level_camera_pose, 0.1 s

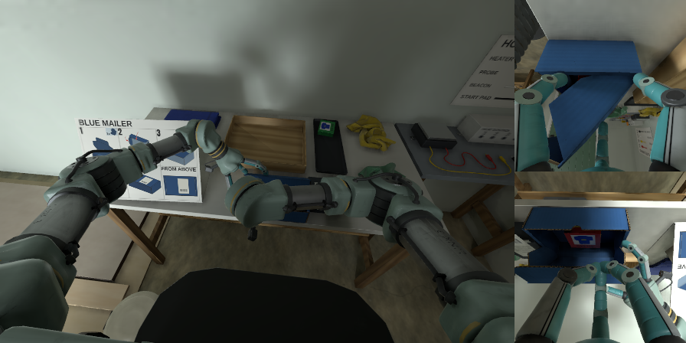R 3 522 370, 7 79 61, -82 -30 48, 0, tips 0 -5 147, 6 2 147, -4 3 144. L -26 586 483, 58 82 -5, -33 29 90, 108, tips 0 62 147, 53 -31 147, -57 -26 146. Base. Head 6 48. Camera 690, 0 75 67, 100 0 0
R501630342507579561418470548000t500500500i500500500m500500500 L494646371558582495467529590108t500500500i500500500m500500500 B500500500 E500500

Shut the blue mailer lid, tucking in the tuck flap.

R501628345507578563418469547045t500531477i463479464m530482471 L494647370557582494468529590106t500499500i501500499m505497500 E499500
